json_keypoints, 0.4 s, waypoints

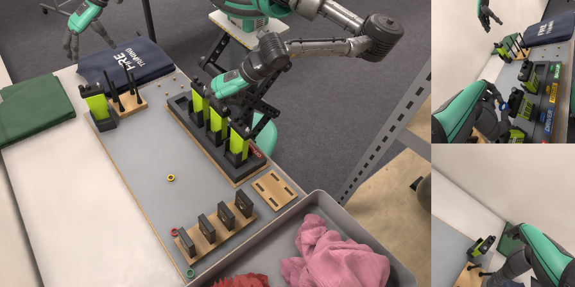R 573 21 286, 0 0 -100, 100 0 0, 96, tips 15 -12 123, 21 106 124, 4 106 125, -13 107 122, -28 104 102. L 348 359 212, 1 -1 -100, -78 63 -1, 8, tips 18 -31 106, 18 -62 108, 7 -45 63, -11 -42 56, -22 -42 51. Base. Camera 698 825 786, -35 -51 -79, -82 57 0
{"right": {"points": [572.6, 20.8, 405.5, 514.5, 20.8, 285.6, 630.5, 20.8, 285.5], "thumb": [14.9, -12.0, 123.1], "index": [21.1, 105.6, 124.2], "middle": [3.9, 106.3, 125.3], "ring": [-12.6, 106.7, 121.6], "little": [-28.2, 104.4, 102.2]}, "left": {"points": [347.1, 360.4, 332.1, 337.1, 367.4, 211.9, 358.6, 350.1, 212.3], "thumb": [17.9, -30.8, 106.3], "index": [17.9, -61.9, 107.7], "middle": [6.5, -44.8, 62.7], "ring": [-10.5, -42.3, 56.1], "little": [-22.0, -41.5, 51.2]}, "base": [0.0, 0.0, 0.000]}

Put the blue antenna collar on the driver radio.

{"right": {"points": [572.4, 20.9, 405.6, 514.4, 20.9, 285.6, 630.4, 20.9, 285.6]}, "left": {"points": [346.0, 365.6, 316.8, 340.6, 367.2, 196.5, 356.2, 354.6, 197.3], "thumb": [17.8, -35.1, 104.0], "index": [19.1, -54.9, 104.3], "middle": [6.6, -44.9, 62.7], "ring": [-10.7, -42.6, 55.8], "little": [-21.3, -40.6, 51.8]}, "base": [-0.1, 0.0, 0.000]}
